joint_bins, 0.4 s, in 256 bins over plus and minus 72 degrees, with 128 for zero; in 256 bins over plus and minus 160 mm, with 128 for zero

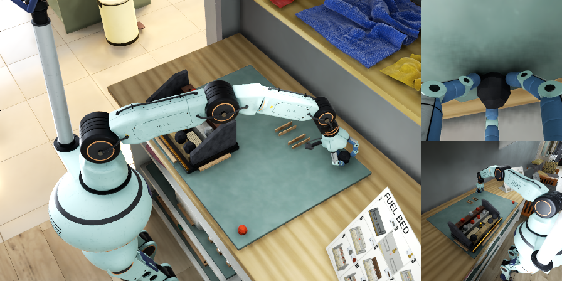R joints 21 71 40 -2 41 -51, 733 -295 33, 36 -19 -91, 81 55 21, 42, tips 0 -26 147, 25 15 147, -27 16 147. Torso joints 309. Base. Camera -273 -1142 1436, 34 61 -72, 85 -53 -5

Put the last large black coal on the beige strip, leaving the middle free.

128 126 129 128 128 128 43 128 135 125 122 124 125 137 123 124 128 128 128 128
